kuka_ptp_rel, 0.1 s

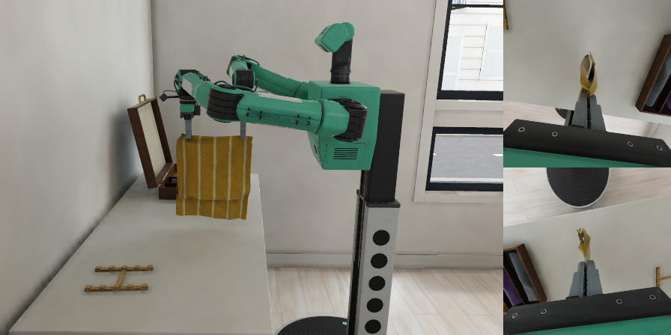R joints 111 22 -93 119 -71 84 -84, 410 -8 373, 0 2 -100, 0 100 2, 2. L joints 99 14 -86 82 97 -96 -111, 615 -10 371, 0 -1 -100, 0 -100 1, 3. Torso joints 753. Base. Camera 405 1667 686, -2 -97 -25, -100 1 2

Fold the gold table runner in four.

R: PTP_REL {A1 -0.47, A2 -0.04, A3 0.08, A4 0.16, A5 -0.45, A6 0.06, A7 0.26}
R: GRIP(5.5)
L: PTP_REL {A1 -0.29, A2 0.01, A3 -0.14, A4 -0.01, A5 -0.25, A6 0.24, A7 -0.06}
L: GRIP(5.2)
SET_torso({t1 6.2})
